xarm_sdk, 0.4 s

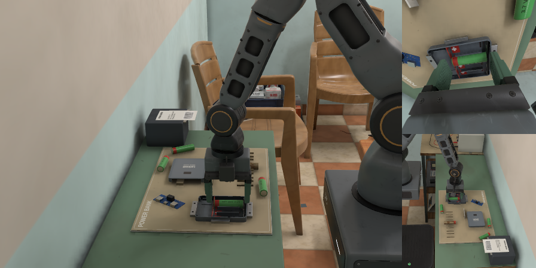R 389 -91 42, 0 0 -100, -100 0 0, 73. Base. Camera 332 907 620, 10 -91 -40, -99 -10 -4
arm.set_servo_cartesian([388.6, -90.7, 41.8, 179.9, -0.1, -89.8])
arm.set_gripper_position(658)
base.move(0.0, 0.0, 0.0)

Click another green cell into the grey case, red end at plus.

arm.set_servo_cartesian([421.7, -161.1, 56.6, 179.9, -0.1, -82.2])
arm.set_gripper_position(685)
